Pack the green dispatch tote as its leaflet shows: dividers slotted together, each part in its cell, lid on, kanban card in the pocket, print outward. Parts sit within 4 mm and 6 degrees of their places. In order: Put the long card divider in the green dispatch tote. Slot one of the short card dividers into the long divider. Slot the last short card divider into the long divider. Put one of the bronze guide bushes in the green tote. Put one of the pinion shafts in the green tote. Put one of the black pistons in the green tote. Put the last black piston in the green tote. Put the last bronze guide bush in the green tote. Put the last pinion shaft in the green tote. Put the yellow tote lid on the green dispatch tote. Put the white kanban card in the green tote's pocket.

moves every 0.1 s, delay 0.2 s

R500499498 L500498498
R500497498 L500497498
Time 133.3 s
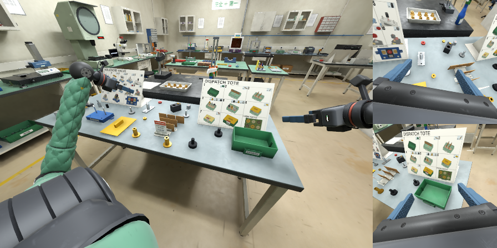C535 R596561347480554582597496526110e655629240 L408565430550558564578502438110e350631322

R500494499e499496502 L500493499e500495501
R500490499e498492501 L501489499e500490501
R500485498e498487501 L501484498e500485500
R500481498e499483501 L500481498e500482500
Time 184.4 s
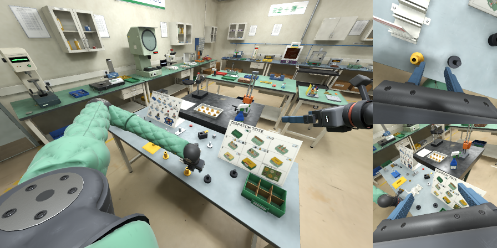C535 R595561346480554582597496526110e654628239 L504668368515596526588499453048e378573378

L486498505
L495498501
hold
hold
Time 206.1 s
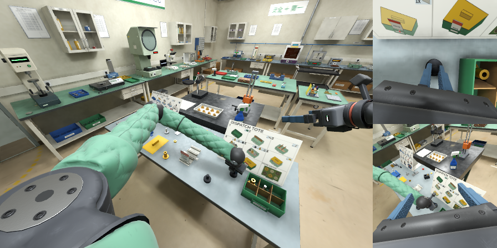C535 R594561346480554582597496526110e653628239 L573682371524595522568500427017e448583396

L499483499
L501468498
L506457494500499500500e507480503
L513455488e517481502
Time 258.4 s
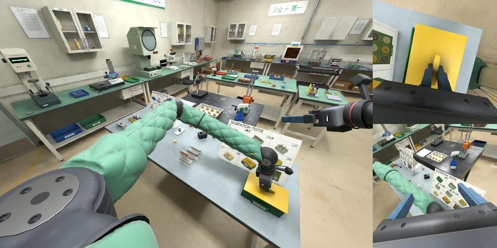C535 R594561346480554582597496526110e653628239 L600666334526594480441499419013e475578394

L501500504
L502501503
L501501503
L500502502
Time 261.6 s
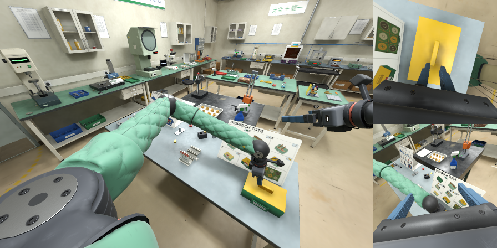C535 R594560346480554582597496526110e653628240 L588661345526595481441500419024e458572398

L452496525
L452497524
L451496525e452495496
L452496524e453494494
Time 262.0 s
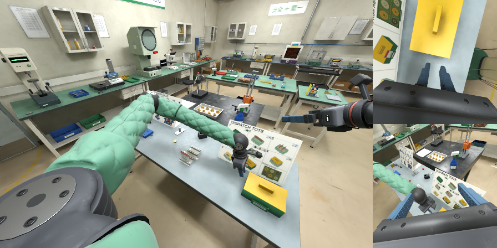C535 R594560346480554582597496526110e653628239 L571660354526595481441499419024e441570398

L452496526501500500500e453495492
L453496525e454497490
L452496525e454497488
L452495525500500501500e455495487
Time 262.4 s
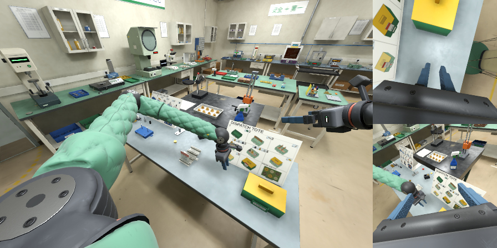C535 R594561346480554582597496526110e653628239 L549660366526595481441500419024e413567394

L452496524e457497485
L453495524e459497484
L452495525501500501500e460495483
L453497524e463499482
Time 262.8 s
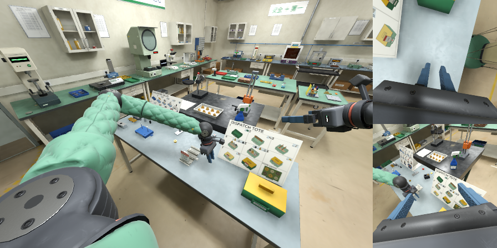C535 R595561346480554582597496526110e654628239 L531658376525595481441500419024e397566389

L453494525e465496481
L453495524
L454496524
L457496522
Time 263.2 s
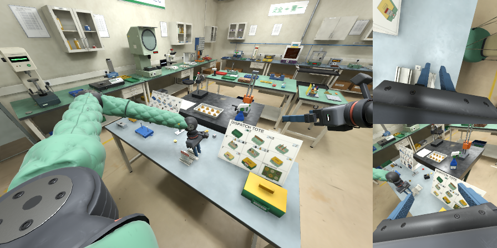C535 R595560346480554582597496526110e654628239 L511657386525595482441500419024e379563380

L464496519
L472497514
L484498507
hold
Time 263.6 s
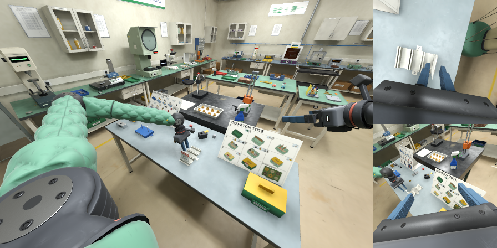C535 R595561346480554582597496526110e654628239 L492655397525595482441500419024e363562369

hold
hold
hold
hold
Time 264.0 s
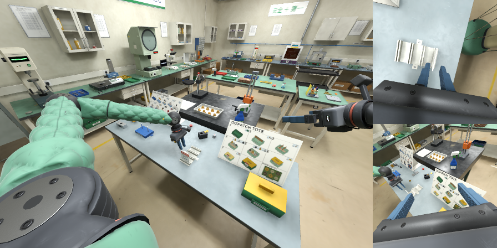C535 R595561346480554582597496526110e654628239 L489655399525595482441500419024e362562368

L501497498
hold
L501498498
hold
hold
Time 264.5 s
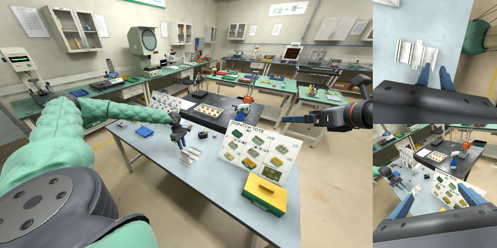C535 R595561346480554582597496526110e654628239 L489655399525595482441500419024e362562368

L504511496
L507523494
L508527493e517506513
L507523494501499500500e517505512
L505519494
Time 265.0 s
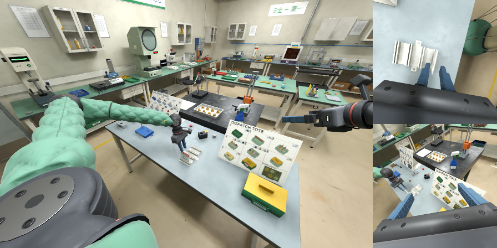C535 R595561346480554582597496526110e654628239 L491660398524595482441500419024e364564370

L503513495
L502505497500500500500
L501501498
hold
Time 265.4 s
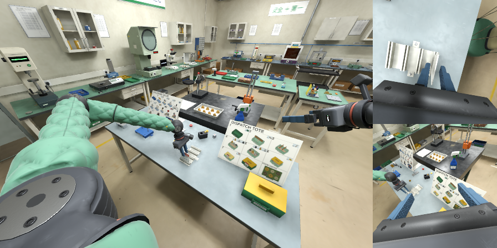C535 R595560346480554582597496526110e654628239 L493669396525595483442500419024e368565372

L500498499500500500476
hold
hold
hold
hold
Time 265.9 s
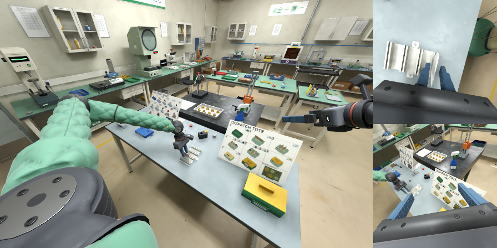C535 R595560346480554582597496526110e654628239 L493669396524595482442500419023e368565373

hold
L500496498
L500482498
L502466498
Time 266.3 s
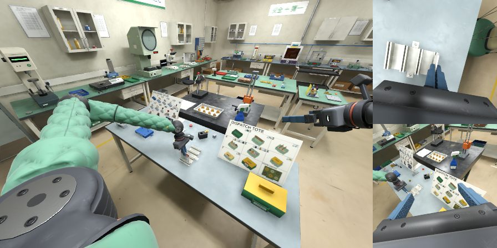C535 R595560346480554582597496526110e654628239 L493669396524595482442500419002e368565372

L508455493
L517455486e507489506
L529466478
L540479471
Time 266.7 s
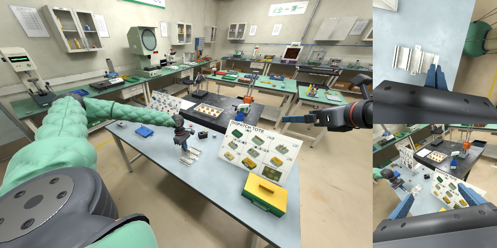C535 R595560346480554582597496526110e654628239 L495656394525595483442500419002e366563371

L544492467
L545496466e543500526
L546498465
L545498465
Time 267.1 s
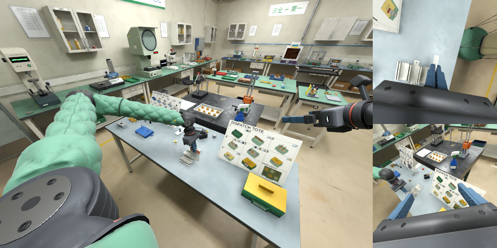C535 R595561346480554582597496526110e654628239 L513649381524595482442500419002e379561380

L545498465
L544498465e552503521
Re498501499 L546498465e556502521
L546498465e557502519
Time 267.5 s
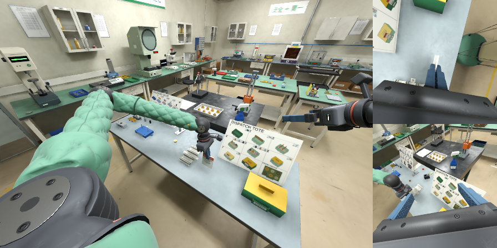C535 R595560346480554582597496526110e654628239 L530648369524595482442500419002e393561387

L545500465
L545496467
L545498466
L544499465e561504508
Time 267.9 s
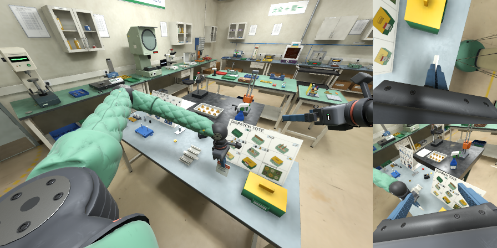C535 R595559346480554582597496526110e654627240 L549647355524595482442500419002e415562395

L544498464
L545498465
L545500465
L545498466e561505497
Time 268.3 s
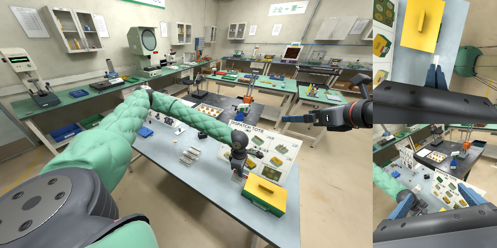C535 R594561346480554582597496526110e653628239 L569648339524595482442500419002e445565399

L543498468
L540499469
L529504477500501500500
L516508486
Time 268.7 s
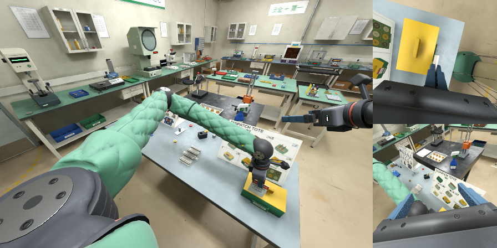C535 R594561346480554582597496526110e653628239 L586648328524595482442499419002e463566398

L506506494500500499500
hold
hold
hold
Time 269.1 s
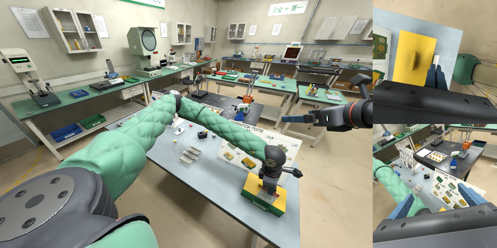C535 R594560346480554582597496526110e652628240 L592651322524595482441500419002e474569396

hold
hold
hold
L498499501
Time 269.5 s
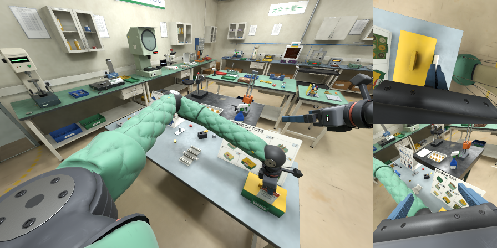C535 R594560346480554582597496526110e653628239 L592651323524595482441500419002e474569396

hold
hold
L498498499
hold
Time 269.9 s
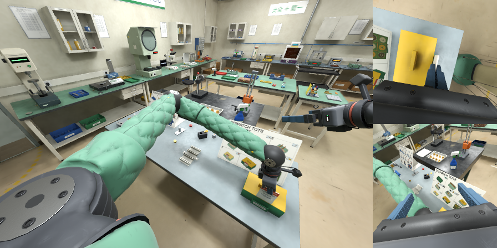C535 R594560346480554582597496526110e653628239 L592651323524595482441500419002e474569396

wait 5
L499500500
L499502500
L499504500
L499504500
L499504500
